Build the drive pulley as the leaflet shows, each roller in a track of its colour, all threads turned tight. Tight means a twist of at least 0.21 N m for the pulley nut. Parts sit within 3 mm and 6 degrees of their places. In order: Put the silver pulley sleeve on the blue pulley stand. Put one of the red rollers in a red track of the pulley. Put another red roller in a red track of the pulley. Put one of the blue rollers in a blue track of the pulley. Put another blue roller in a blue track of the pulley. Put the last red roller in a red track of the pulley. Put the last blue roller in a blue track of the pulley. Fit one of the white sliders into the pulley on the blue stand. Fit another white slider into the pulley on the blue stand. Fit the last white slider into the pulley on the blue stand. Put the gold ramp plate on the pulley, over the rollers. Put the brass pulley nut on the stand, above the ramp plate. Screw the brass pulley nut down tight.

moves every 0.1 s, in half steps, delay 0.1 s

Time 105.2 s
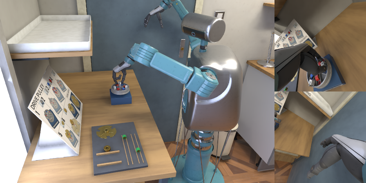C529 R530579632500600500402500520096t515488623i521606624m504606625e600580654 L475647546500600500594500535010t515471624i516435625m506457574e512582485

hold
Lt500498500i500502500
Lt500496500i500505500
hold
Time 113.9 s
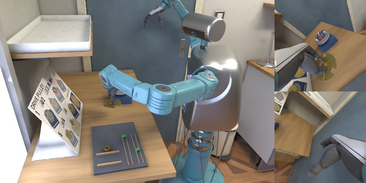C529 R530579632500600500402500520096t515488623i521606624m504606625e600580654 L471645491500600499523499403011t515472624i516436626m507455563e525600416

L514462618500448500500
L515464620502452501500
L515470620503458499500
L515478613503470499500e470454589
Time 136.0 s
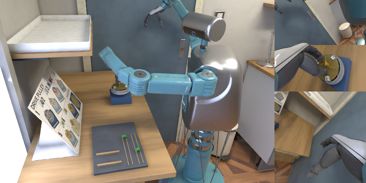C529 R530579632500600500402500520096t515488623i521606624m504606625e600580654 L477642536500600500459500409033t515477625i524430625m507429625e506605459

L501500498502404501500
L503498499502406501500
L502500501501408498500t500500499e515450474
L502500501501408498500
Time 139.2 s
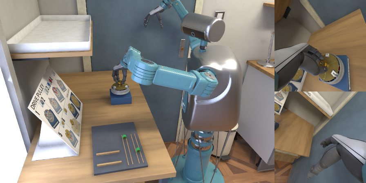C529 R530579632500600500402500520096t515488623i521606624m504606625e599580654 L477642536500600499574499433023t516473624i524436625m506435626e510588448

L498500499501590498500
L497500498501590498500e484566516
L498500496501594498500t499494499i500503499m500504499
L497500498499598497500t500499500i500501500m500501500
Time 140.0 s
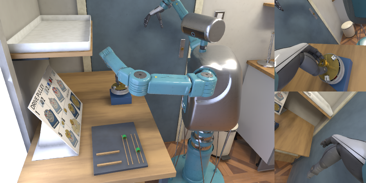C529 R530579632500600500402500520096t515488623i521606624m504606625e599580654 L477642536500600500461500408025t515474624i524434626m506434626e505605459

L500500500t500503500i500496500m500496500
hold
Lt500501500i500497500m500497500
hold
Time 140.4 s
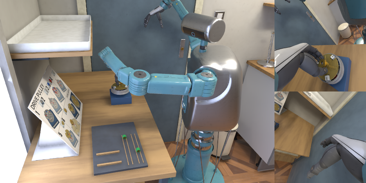C529 R530579632500600500402500520096t515488623i521606624m504606625e599580654 L477642536500600500454500411032t515477624i524431626m506430626e505606461

L500500500500494500500m500500499
L500500500500460500500e506490462
L498500499498422499500
L499500497500404500500
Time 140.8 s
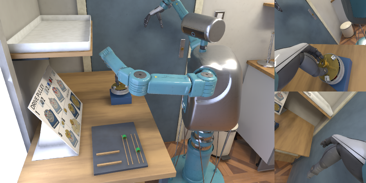C529 R530579632500600500402500520096t515488623i521606624m504606625e600580654 L477642536500600500459500409034t515478624i524429626m506429625e506605458

L501502498502404501500e517464440
L502500501502408501500
L502500501501408498500
L502498501501406498500
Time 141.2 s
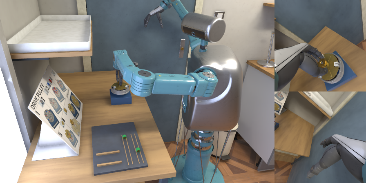C529 R530579632500600500402500520096t515488623i521606624m504606625e600580654 L477642536499600499533499406034t515478624i524428626m506429625e509597446

L500500500501402498500
L499500502500398500500
L499500502500394500500
L500500500500394500500
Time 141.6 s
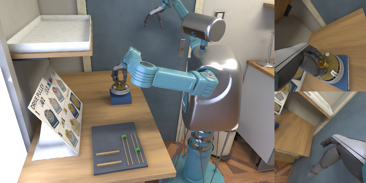C529 R530579632500600500402500520096t515488623i521606624m504606625e600580654 L478642536501600499587499451034t515478624i524428626m506429625e509589451

L498498499499396502500e498478590
L499498502499396502500
L499500502500394500500
L502502501500394500500e509506598
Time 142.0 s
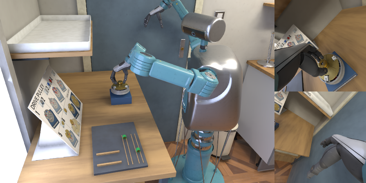C529 R530579632500600500402500520096t515488623i521606624m504606625e600580654 L477642536500600500597500525034t515478624i524428626m506429625e509585469

Re503498499 L503502499498396499500e524484598
L502500501500400500500t501495500i500507499m500504500e526490590
L499498502499402502500
L500500500500420500500i500507499m500504500
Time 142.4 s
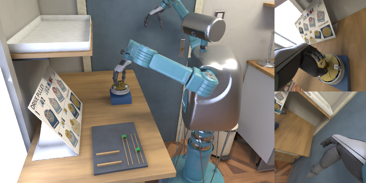C529 R530579632500600500402500520096t515488623i521606624m504606625e600579654 L477642536500600500559500580034t515478624i524429626m506429625e513585489

L500500500500450500500t500501500i500505500m500504500e513512540
L501500498500496500500i500499500m500504500
L500500500500550500500m500504500e486494457
L500500500500588500500t500496500i499502500m500501500e480476432
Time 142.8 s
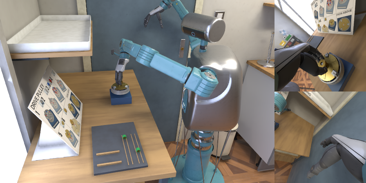C529 R530579632500600500402500520096t515488623i521606624m504606625e600580654 L477642536500600500518500598026t515476624i524435626m506435625e515588498

L497500501502602501500t501492499i499505499m500502499
L500500500500602500500t501488498i499507499m500504498e491464416
L500500500501602498500t500488497
L500500500501602498500t500487497i499507498m500506498
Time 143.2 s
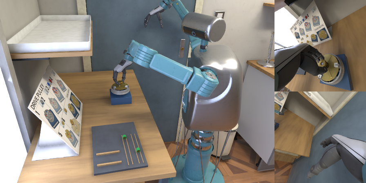C529 R530579632500600500402500520096t515488623i521606624m504606625e600579654 L477642536500600500571500571024t515475625i523436625m506435625e512582482

L500500500500602500500
L500500500500602500500t500488497
L501500498501602498500
L501500498501602498500e504526414
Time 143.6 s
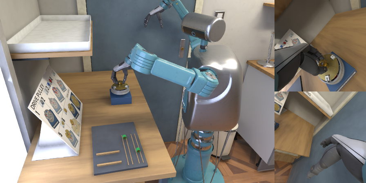C529 R530579632500600500402500520096t515488623i521606624m504606625e600579654 L477642536500600500600500493023t516474624i524436625m506436625e510583462

L501500498500602500500
L501500498500600500500
L500500500501594498500
L500500500501590498500
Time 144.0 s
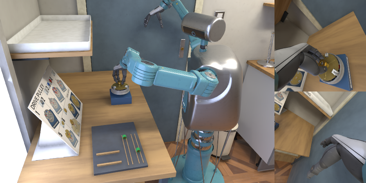C529 R530579632500600500402500520096t515488623i521606624m504606625e600579654 L477642536499600499568500426023t516473624i524435625m506435625e510589447

L500498500501588498500e486560508
L498500499499590497500t500491498m500506498
L498500499498594499500t500496499i500503499m500502499
L500498500500598500500t500501500i500499500m500499500
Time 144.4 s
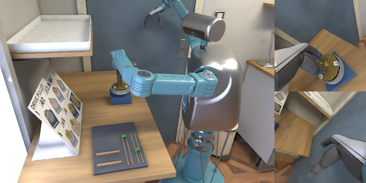C529 R530579632500600500402500520096t515488623i521606624m504606625e600580654 L477642536500600500508500400023t516473624i524435625m506435625e508601448

L501500498502576501500i500499500
L501500498502542501500t500502500i500499500m500498500
L500500500499518502500t499502500i500498500m500498500
L500500500t499504500i500496500m500496500
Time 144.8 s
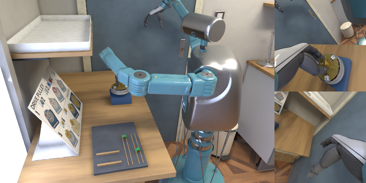C529 R530579632500600500402500520096t515488623i521606624m504606625e600579654 L477642536500600501457501410027t516475624i524433626m506433626e505605460

hold
Lt500501500m500497500
L500500500500496500500
L500502500500464500500e504492465
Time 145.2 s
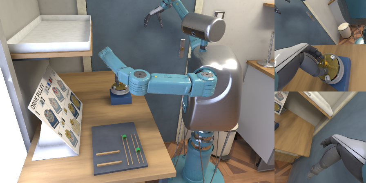C529 R530579632500600500402500520096t515488623i521606624m504606625e600579654 L477642536500600500454500411034t515478624i524429626m506429626e505605461

L500502500498424499500
L501500498500406500500
L501500498502404501500e517462440
L500500500502406501500
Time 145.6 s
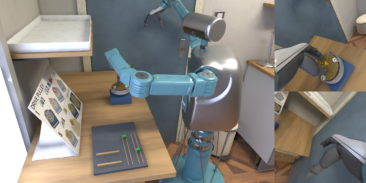C529 R530579632500600500402500520096t515488623i521606624m504606625e600579654 L477642536500600499498499400033t515478624i524429626m506429626e507602450

L502500501501408498500
L502498501501408498500
L500500500500402500500
L499500502500398500500
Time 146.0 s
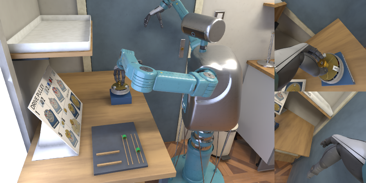C529 R530578632500600500402500520096t515488623i521606624m504606625e600580654 L478642536500600499562499421033t515477624i524429626m506429626e510593446

L499498502502396501500
L499498502502394501500
L497500501500394500500
L500500500498396499500
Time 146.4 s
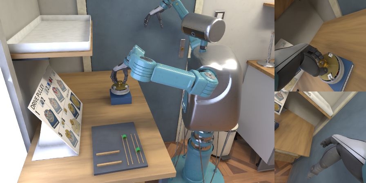C529 R530579632500600500402500520096t515488623i521606624m504606625e600580654 L477642536500600500599500485033t515477624i524429626m506429626e509587459

L502502501498396499500e506494596
L502502501500394500500
L502500501499396502500e521486598
L502500501498398499500t500495500i500506500m500505500e527490592
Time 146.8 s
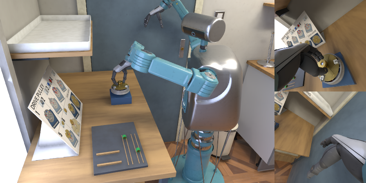C529 R530578632500600500402500520096t515488623i521606624m504606625e600579654 L477642536500600500581500559033t515477624i524429626m506429626e510586479

L499496502499402502500t500494500m500506500
L500502500500416500500i500507500m500506500
L498502499500446500500t500501500i500507500m500506500e515512541
L501500498500490500500t500497499i499503499m500502499
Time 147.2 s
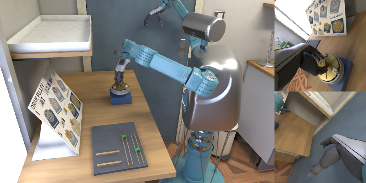C529 R530579632500600500402500520096t515488623i521606624m504606625e600579654 L477642536500600500523500597025t515474625i524434626m506433626e514588496

L500500500500546500500t501491498i499503498m500503498e485496466
L499500502500586500500t501486497i499504498m500504498e480480432
L498498499502602501500i499505498m500504498
L499498497500602500500i499506498m500505498e490464418
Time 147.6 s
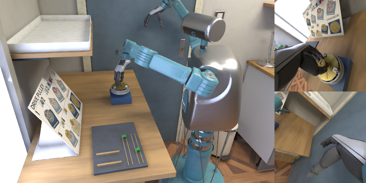C529 R530579632500600500402500520096t515488623i521606624m504606625e600579654 L477642536500600500546500589023t516473624i524436625m506435625e513586491

L498500499500602500500
L498500499501602498500
L500498500501602498500i499506499
L500498500500604500500
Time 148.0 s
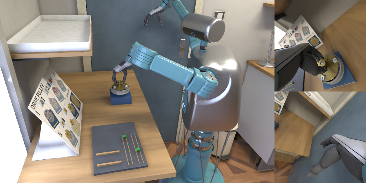C529 R530579632500600500402500520096t515488623i521606624m504606625e600580654 L477642536500600500594500533022t516473624i524436625m507435625e511581473

L500498500500604500500e499522404
L501500498503602499500
L499500497503602499500e504530426
L498498499501600498500
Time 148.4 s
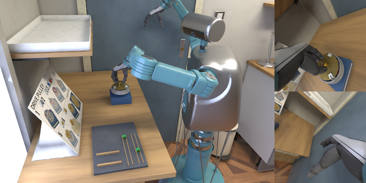C529 R530579632500600500402500520096t515488623i521606624m504606625e600580654 L478642536500600499591500459022t516472624i524435626m507435625e510586453

L498498499501596498500
L498498499501592498500
L499498502502590501500e487558506
L500498500502588501500t499491497
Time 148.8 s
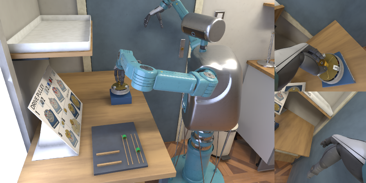C529 R530579632500600500402500520096t515488623i521606624m504606625e600580654 L478642536501600499542499409022t516472624i524435626m507434625e510594446

L498498499500592500500t500495499i500503499m500502499
L498498499500598500500t501500500i500499500m500499500
L500498500502580501500t500501500i500499500
L502500501502546501500t500502500i500498500m500498500
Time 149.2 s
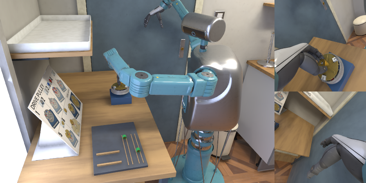C529 R530579632500600500402500520096t515488623i521606624m504606625e600579654 L477642536501600500475500403024t516473624i524434626m507434625e506604455

L500502500499520502500t499502500i500498500m500498500
L500502500t499503500i500496500m500496500
Lt499504500
L500500500t499502500i500497500
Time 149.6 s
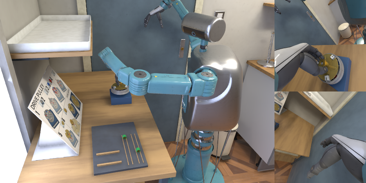C529 R530579632500600500402500520096t515488623i521606624m504606625e600579654 L477642536500600500454500411029t516476624i524431626m507431625e505605461

L500500500500498500500
L498500499500468500500
L498500499498428499500e510484436
L499500497500406500500
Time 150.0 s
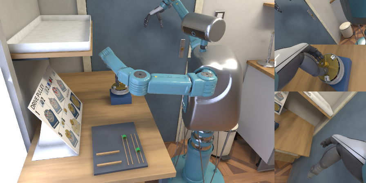C529 R530579632500600500402500520096t515488623i521606624m504606625e600579654 L477643536500600500463500407034t515478624i524428626m507429625e506605458

L503500499502404501500i499501499
L502500501502406501500
L502500501501408498500e513446487
L502500501501408498500e508454502
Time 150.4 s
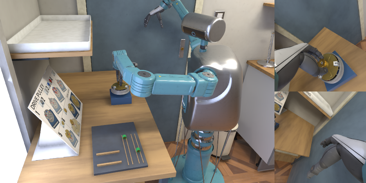C529 R530579632500600500402500520096t515488623i521606624m504606625e600579654 L477643536499600499531499405034t515478624i524429625m507429625e509598446

L500500500500404500500
L497500501500398500500
L499498502502394501500
L499498502502394501500
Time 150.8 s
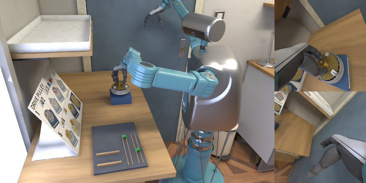C529 R530579632500600500402500520096t515488623i521606624m504606625e600580654 L477643536500600499585499447033t515478624i523429625m507429625e509589450

L499498502500396500500
L500500500498396499500e499490599
L500502500498394499500
L502502501500394500500e509504596
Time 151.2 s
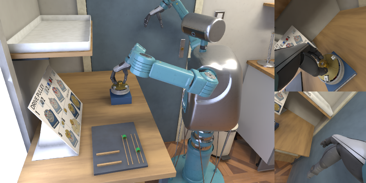C529 R530579632500600500402500520096t515488623i521606624m504606625e600580654 L477642536500600500598500522033t515478624i523429625m507429625e509586468

L502502501498396499500e521486598
L502500501498398499500t500496500i500503500m500504500e528484593
L501496503499402502500t500495500i500504500m500505500e520522577
L500500500499414502500t500495500m500505500e516530563
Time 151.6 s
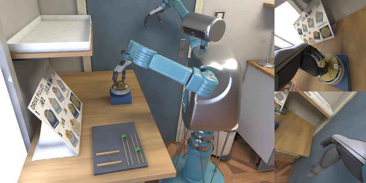C529 R530579632500600500402500520096t515488623i521606624m504606625e600579654 L477643536501600500555500584032t515477624i523430625m507430625e512585489

L499504497500444500500t500495500i500504500m500505500
L498498499500484500500t499500500i500504501m500506500
L500500500500540500500m500501500e488496470
L500500500500584500500t501496499i500500499m500502499e485468435
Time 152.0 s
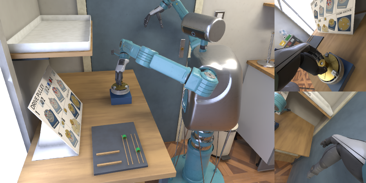C529 R530579632500600500402500520096t515488623i521606624m504606625e600579654 L477642536501600500516500599025t515474625i523434625m507435626e514589498

L500500500502600501500t501490498i500501499m500503498
L500500500500602500500t501486497i500503498m500506498e492460419
L500500500500602500500t500485497i499505499
L498500499501602498500m500506498
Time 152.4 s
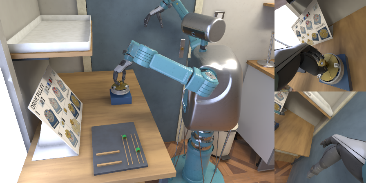C529 R530579632500600500402500520096t515488623i521606624m504606625e600579654 L478643536500600500574500567023t516473625i524435625m507435626e512582483

L498500499501602498500
L498500499501602498500m499507497
L500500500501602498500
L500500500501602498500
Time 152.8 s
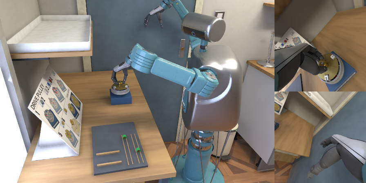C529 R530579632500600500402500520096t515488623i521606624m504606625e600579654 L478643536500600499600500497023t516473625i523435625m506435626e510582463

L498500499503602499500e503530428
L500500500503600499500
L500500500500596500500
L498500499500592500500t499488496i500506498
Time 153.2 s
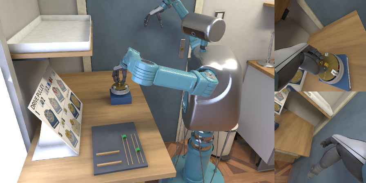C529 R530579632500600500402500520096t515488623i521606624m504606625e600580654 L478643536500600499571500429022t516472625i523434626m506435626e510589447

L499498502501590498500e488556505
L498498499500588500500t499489497
L500498500502592501500t500494499i499502500m500503499
L500498500500600500500t500500501i499500500m500499500
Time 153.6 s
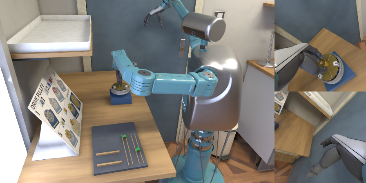C529 R530578632500600500402500520096t515488623i521606624m504606625e600579654 L477643536500600499512499401022t515472624i524435625m506435625e508600448

L500498500500582500500t500501500i499499500
L502500501502550501500t500501500i500498500m500498500
L500502500502522501500t500501499i500498500m500498500
Lt500502500i500496500m500497500
